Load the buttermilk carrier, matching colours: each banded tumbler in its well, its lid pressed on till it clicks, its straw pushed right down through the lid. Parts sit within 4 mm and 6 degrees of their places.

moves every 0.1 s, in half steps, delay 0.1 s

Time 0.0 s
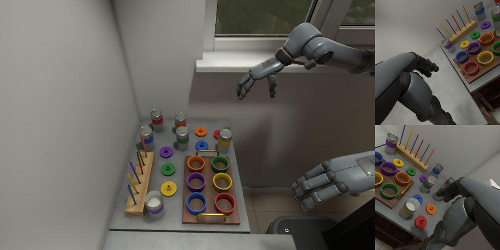C543 R562602397501600500400501501096t517487622i529606624m506607625r482607621e671576411 L571595300500600500600500499096t517513622i529394623m506393625r482393621e663585254

hold
B502500504
B505500515
B510500530
R495502496 L497502497 B516501545
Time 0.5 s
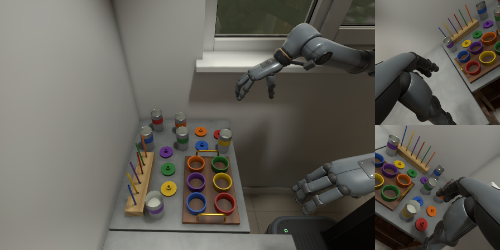C543 R559602394501600500400501498096t517487622i529606624m506607625r482607621e669576411 L570595298500600499600500501096t517513622i529394623m506393625r482393621e663585254

B521501557
L494502495 B524501565
R495500496 B525502570
B527502574
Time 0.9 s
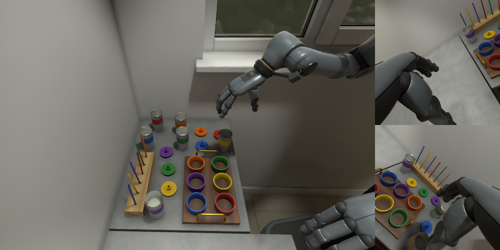C543 R538602371501600500402501481096t517487622i529606624m506607625r482607621e646576408 L566595278500600499598500518096t517513622i529394623m506393625r482393621e665585252

L504500498 B527502572
B525502568
B522502562
L502498501 B519501552
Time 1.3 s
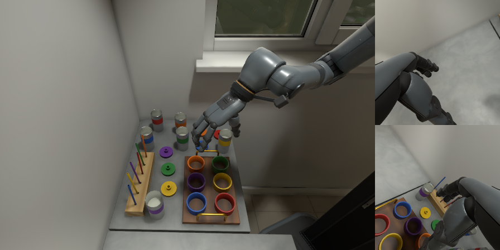C543 R518602338501600500408501460096t517487622i529606623m506607625r482607621e616576398 L566596253501600500592500539096t517513622i529394623m506393625r482393621e669585249

R503498503 B515501539
B510501526
R503498505 L502498504 B505500512
R505498507 L501498506
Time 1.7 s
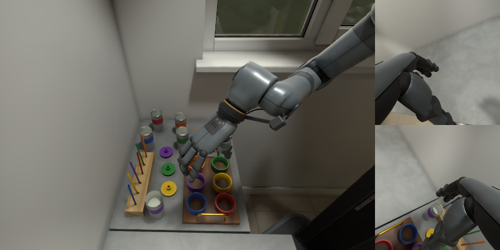C543 R511602321501600501413501451096t517487622i529606623m506607625r482607621e599576389 L568595241501600500587499549096t517513622i529394623m506393625r482393621e671585248

R503500505
hold
hold
hold
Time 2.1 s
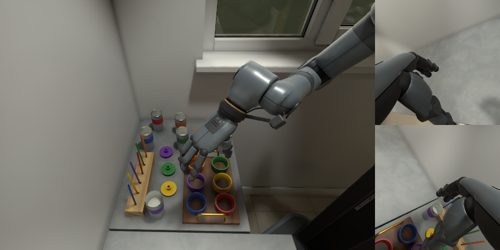C543 R512602322501600500413501451096t517487622i529606623m506607625r482607621e599576389 L568595242500600500587500549096t517513622i529394623m506393625r482393621e671585248

hold
hold
Rr501485501
Rr504457493
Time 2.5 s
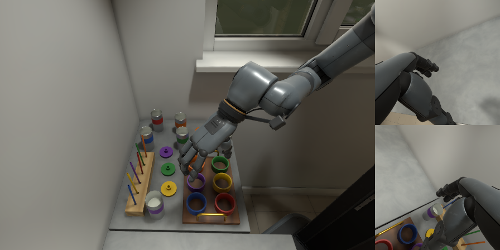C543 R512602322501600500413501451096t517487622i529606623m506607625r482607621e599576389 L568595242501600500587500549096t517513622i529394623m506393625r482393621e671585248

Rr505438466
Rr503450449
Rr501476457
hold
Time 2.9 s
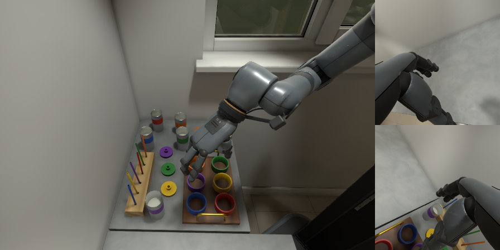C543 R512602321501600500413501451096t517487622i529606623m506607625r487541582e599576389 L568595242500600500587500549096t517513622i529394623m506393625r482393621e671585248

Rr500499493
R500500503t500501501i500499501m500498500r500500495
R493502515500502500500t500507502i499493501m500493500 L499500502
R485504531500504500500t500511502i499489501m500488500
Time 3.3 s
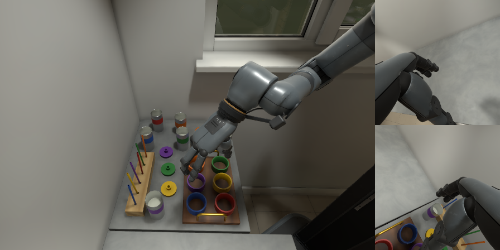C543 R512602322501600500413501451096t517488622i529605624m506606625r487540568e599576389 L568595242500600500587500549096t517513622i529394623m506393625r482393621e671585248

R473510555500510500500t500510501i499487500m500488500
R461512579500514500500t500511500i500495500m500490500
R455514593500518500500t500503500i500495500m500495500
R453516596500520500500t500504500m500497500
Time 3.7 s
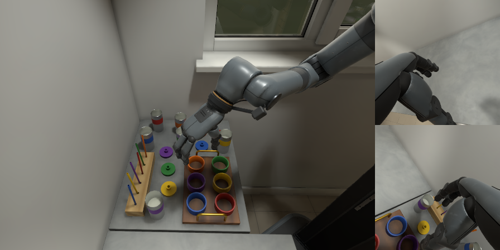C543 R505604336501600500409501458075t517501624i528593625m506592625r487540567e600574391 L568595242500600500587500549096t517513622i529394623m506393625r482393621e670585248

R453516596502522501500t500504500i500495500m500498500
R453514596500522503500t500500499i500499500m500499500
R453514596500524503500t500503500i500498500m500498500
R453516596500526500500t500499500i500501500m500499500
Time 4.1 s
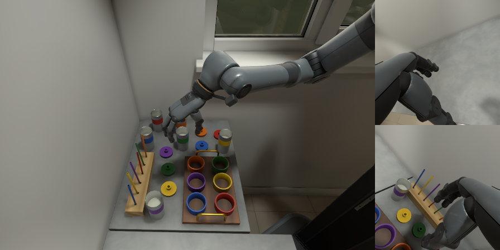C543 R494608356501600500404500474070t517503623i527589625m506590625r487540567e600572394 L568595242500600500587500549096t517513622i529394623m506393625r482393621e670585249

R452516597500526500500m500501500
R452516597502526501500m500501500
R453516596502526501500
R451514595502526501500
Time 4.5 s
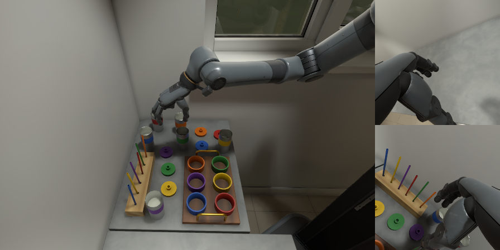C543 R484611378501600500400501493070t517503624i527589625m506590625r487540567e596571395 L568595242500600500587500549096t517513622i529394623m506393625r482393621e670585249

R453514596502526501500
R454516594502524501500
R453516596502522501500
R451516595500522500500
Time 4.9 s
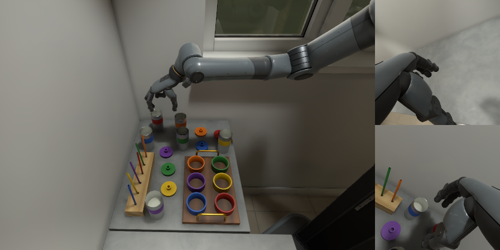C543 R473615398501600500401501512070t517503624i527590625m506590625r487540567e588569394 L568595242500600500587500549096t517513622i529394623m506393625r482393621e670585248

R453514593500520503500
R456512588502516501500
R466510567502512501500
R476506545502508501500
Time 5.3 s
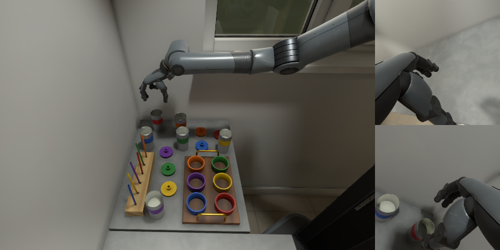C543 R463618418501600499403501525070t517503624i527590625m506590625r487540567e575563393 L568595242500600500587500549096t517513622i529394623m506393625r482393621e670585248

R488504524
hold
hold
hold
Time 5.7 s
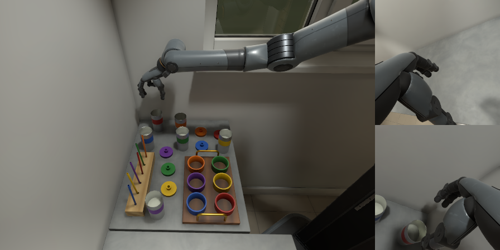C543 R461618423500600499404500527070t517503624i527590625m506590625r487540567e570560392 L568595242500600500587500549096t517513622i529394623m506393625r482393621e670585248

hold
R500508500e502506501 L500506500e500508500
R500522500e502520501 L500522500e500522500
R500538500e500536500 L501538498e503536500
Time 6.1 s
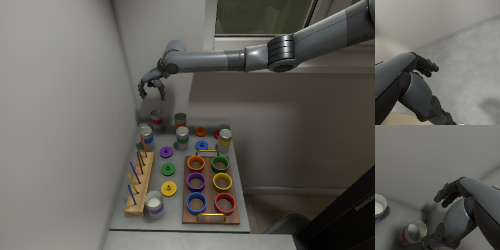C543 R461620423500600500404500527070t517503624i527590625m506590625r487540567e570561392 L568596242500600500587500549096t517513622i529394623m506393625r482393621e670586249

R500548500e498544499 L501548498e504542501
R500552500e500544497 L500552500e504542501
R498546499e500542500 L500546500e503542500
R501542498e500542500 L500542500e500542500
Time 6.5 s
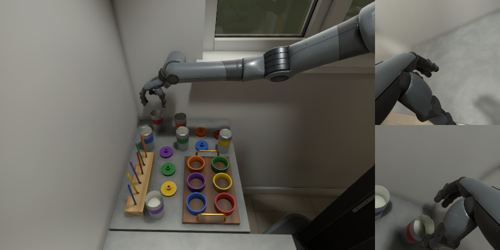C543 R461630423500600500404500527070t517503624i527590625m506590625r487540567e570569392 L568607242500600500587500549096t517513622i529394623m506393625r482393621e671594249

R500536500e502542501 L500538500e498540499
R500528500e503540503 L500530500e496542499
R500512500e502526504 Le494526501
hold
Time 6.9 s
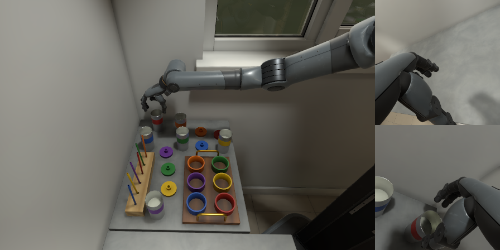C543 R461637422500600500404500527070t517503624i527590625m506590625r487540567e570578392 L568614242501600500587500549096t517513622i529394623m506393625r482393621e671603248

hold
hold
hold
R500512503t500503500i500497500m500497500
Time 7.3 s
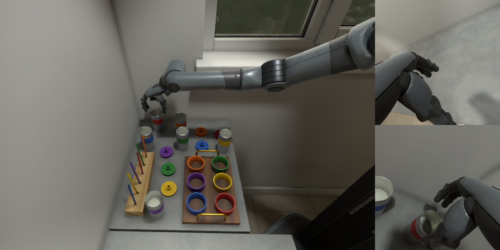C543 R461637423500600500404500527070t517503624i527590625m506590625r487540567e570579392 L568614242500600500587500549096t517513622i529394623m506393625r482393621e670604249

R502524507502500501500t500508500i499491500m500492500
R502536507t500512500i499488500m500488500
R503542503t500512500i499488500m500488500
R500538500t500511500i500495500m500490500
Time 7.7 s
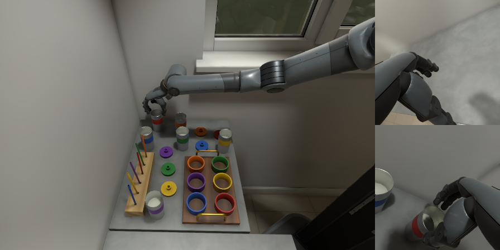C543 R461643424500600500404499527052t517512624i527580625m506581625r487540567e569579391 L568614242501600500587500549096t517513622i529394623m506393625r482393621e670604249

R500530500t500498500i500499500m500499500
R502520501t500503500i500499500m500499500r500500499
Rt500508499i500496500m500497499r500500497
R500502500t501512499i500495500m500495499
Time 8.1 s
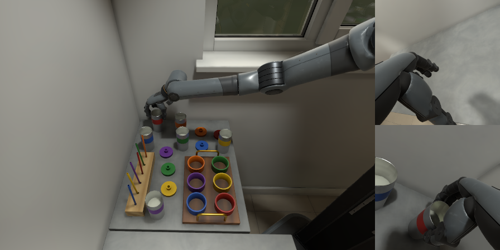C543 R461648424499600500404499527049t517513624i526578625m506579625r487540566e567579389 L568614242500600500587500549096t517513622i529394623m506393625r482393621e670604249

Rr500500497
Rt501513499i499493499m500493499r500500497
Rr500500497
R498498499r500500497
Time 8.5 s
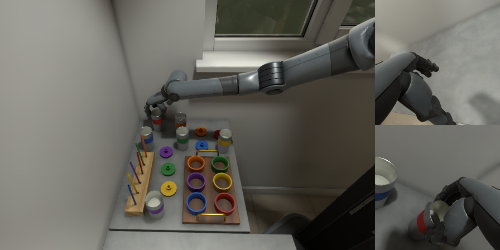C543 R462648424499600501404499527047t517514624i526577625m506578625r487540562e567579389 L568614242500600500587500549096t517513622i529394623m506393625r482393621e670604249

R501486496r500500497
R502472488
R509462466r500501498 L503500500
R520460441
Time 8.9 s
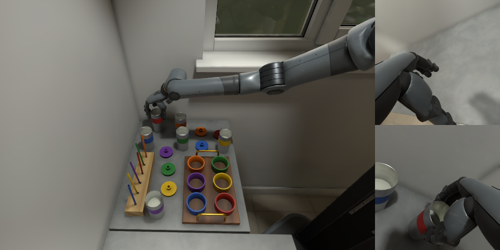C543 R462645422499600501404499527047t517514624i526577625m506578625r487540559e569580390 L568614242501600500587500549096t517513622i529394623m506393625r482393621e670604249

R528462422
R532464407r500501499
R536470403
R538476402
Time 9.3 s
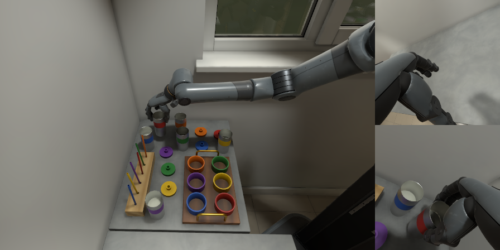C543 R468637404499600501404499527047t517514624i526577625m506578625r487542558e580587390 L568614242501600500587500549096t517513622i529394623m506393625r482393621e670604249

R543480403r500501499
R544480405
R549482408
R553484409e538520485
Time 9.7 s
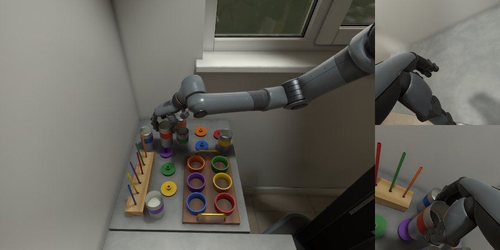C543 R477633384499600501404499527047t517514624i526577625m506578625r486543557e589593387 L568614242501600500587500549096t517513622i529394623m506393625r482393621e670604249

R559486409e541518484
R561488413e539516480
R565488417
R569490419
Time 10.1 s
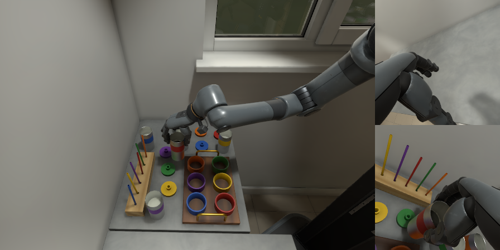C543 R490630365499600501404499528047t517514624i526577625m506578625r486543556e599598383 L568614242501600500587500549096t517513622i529394623m506393625r482393621e670604249

R571492419
R571492419
R573496420e542508480
R572500422e541506482
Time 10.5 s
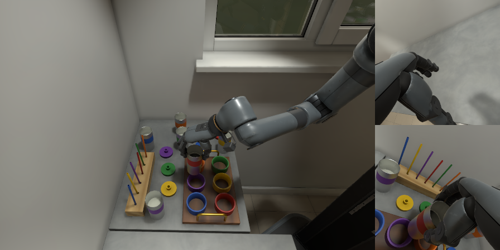C543 R506628348499600501404499528047t517514624i526577625m506578625r486543556e609601377 L568614242501600500587500549096t517513622i529394623m506393625r482393621e670604249

R570508423e540506479
R569514425e538502479
R564518428498500499500e523496501
R557518436e512496510
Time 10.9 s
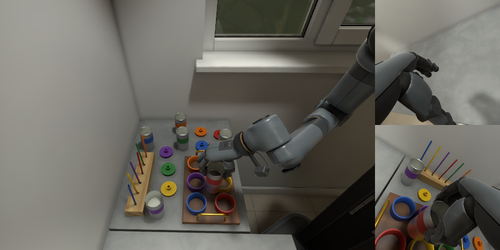C543 R521630331499600501404499528047t517514624i526577625m506578625r486543556e618602373 L568614242500600500587500549096t517513622i529394623m506393625r482393621e670604249

R544516456
R527510473
R513504484
hold
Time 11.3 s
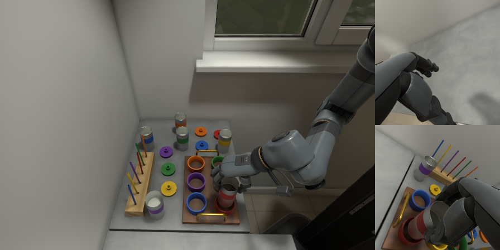C543 R529633323499600500404499528047t517514624i526577625m506578625r486543556e621601374 L568614242501600500587500549096t517513622i529394623m506393625r482393621e670604249

hold
R500500500498500499500
hold
hold
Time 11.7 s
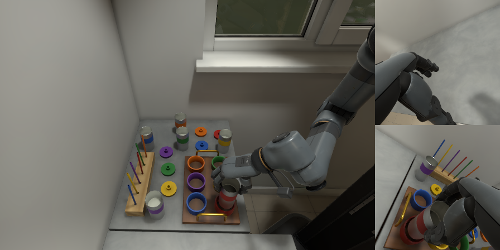C543 R530633322500600500404500528047t517514624i526577625m506578625r486543556e621601373 L568614242501600500587500549096t517513622i529394623m506393625r482393621e670604249

R499510502503500500500
R497524500
R498536499503500500500
R500538500
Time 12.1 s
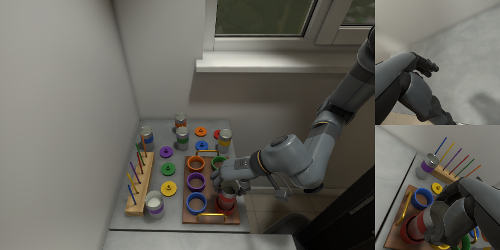C543 R529637322500600501404500528047t517514624i526577625m506578625r486543556e621601373 L568614242500600500587500549096t517513622i529394623m506393625r482393621e670604249

R500530500
R500518500
R500508500
hold
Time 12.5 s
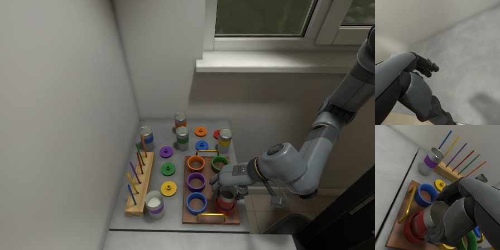C543 R529643322500600502404499528047t517514624i526577625m506578625r486543556e621601373 L568614242500600500587500549096t517513622i529394623m506393625r482393621e670604249

hold
hold
hold
Rt500507499i500497499m500497499
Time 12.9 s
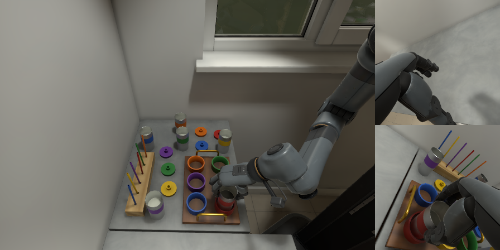C543 R529643322500600502404499528047t517514624i526577625m506578625r486543556e621601373 L568614242500600500587500549096t517513622i529394623m506393625r482393621e670604249

Rt500499500i500499500m500499500
R501498498i500501500m500501500
Rt500499500i500502500m500502500
R500496500t500499500i500503500m500503500
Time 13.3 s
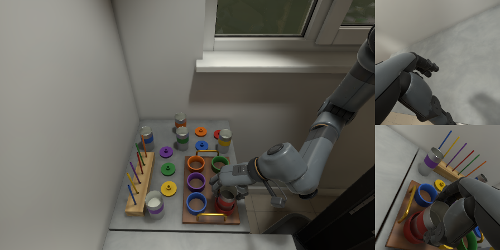C543 R529643322500600502404499528050t517512624i526578625m506578625r486543556e621601373 L568614242501600500587500549096t517513622i529394623m506393625r482393621e670604249

R500494500t500498500i500503500m500503500
R500480500t500492500i501509500m500508500r500499504
R499462502t500490500i501510500m500510500r500499505
R495442506t500494500r500499505e487500503
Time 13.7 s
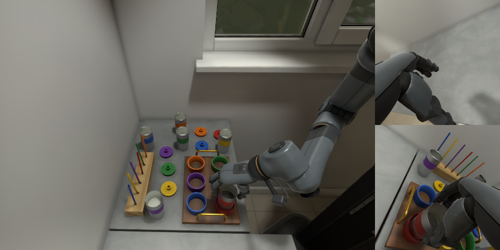C543 R529640322500600502404499528060t517507624i527584625m506584625r487542558e621601373 L568614242500600500587500549096t517513622i529394623m506393625r482393621e670604249

R486432514r500499505e477502502
R468438533500502500500r500499505e470504502
R448454551500504500500r500499504e465502505
R435474563500504500500e461498510
